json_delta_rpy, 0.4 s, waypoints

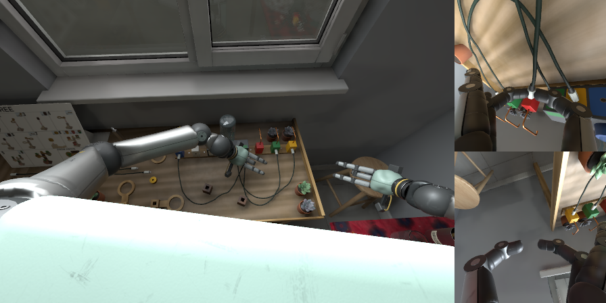R 430 -463 937, 62 12 -77, -3 99 13, 21, tips 0 -20 129, 23 102 129, 0 19 130, -23 103 129. L 477 -43 835, 22 -49 -84, 47 81 -35, 6, tips 0 14 130, 23 -87 142, 0 -9 131, -23 -76 146. Base. Camera 119 6 1555, 48 6 -88, 12 -99 0

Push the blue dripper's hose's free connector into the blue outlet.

{"right": {"position": {"x": 0.0, "y": -0.2, "z": -0.4}, "rotation": {"roll": 0.1, "pitch": -0.1, "yaw": 0.0}, "thumb": {"thumb_x": 0.0, "thumb_y": 0.2, "thumb_z": -0.1}, "index": {"index_x": 0.0, "index_y": -0.8, "index_z": 0.9}, "middle": {"middle_x": 0.0, "middle_y": 0.3, "middle_z": -0.1}, "ring": {"ring_x": 0.0, "ring_y": 0.0, "ring_z": 0.2}}, "left": {"position": {"x": -9.1, "y": 42.4, "z": -4.2}, "rotation": {"roll": -5.3, "pitch": 4.1, "yaw": 15.7}, "grip": 0.00, "thumb": {"thumb_x": 0.0, "thumb_y": -11.6, "thumb_z": -6.9}, "index": {"index_x": 0.0, "index_y": -0.8, "index_z": -0.4}, "middle": {"middle_x": 0.0, "middle_y": 18.4, "middle_z": -12.3}, "ring": {"ring_x": 0.0, "ring_y": 2.6, "ring_z": 1.5}}, "base": {"forward": 0.0, "left": 0.7, "turn_left": 0.0}}
